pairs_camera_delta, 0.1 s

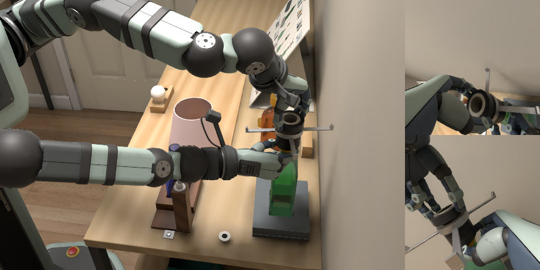R 164 23 831, 66 -34 67, 74 41 -53, 14, tips 13 21 104, 13 58 105, 5 38 53, -8 36 47. L 164 -30 792, 5 77 63, -74 46 -49, 47, tips 14 -10 105, 20 -69 105, 5 -69 105, -9 -34 53. Base. Camera 1545, -5 -77 -64

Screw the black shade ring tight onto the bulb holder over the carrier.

R: position x=+0 y=+2 z=+0 rotation rx=-0.1 ry=+0.0 rz=+0.2 grip=-14 thumb thumb_x=+4 thumb_y=+39 thumb_z=-20 index index_x=+8 index_y=-39 index_z=-22 middle middle_x=+0 middle_y=+0 middle_z=+0 ring ring_x=+0 ring_y=-1 ring_z=+1 | L: position x=-1 y=+0 z=+0 rotation rx=+1.2 ry=+17.1 rz=+13.7 grip=-15 thumb thumb_x=+0 thumb_y=-21 thumb_z=-4 index index_x=-1 index_y=+11 index_z=-1 middle middle_x=+0 middle_y=+10 middle_z=-2 ring ring_x=+0 ring_y=+0 ring_z=-2 | base forward=+0 left=+0 turn_left=+0.0
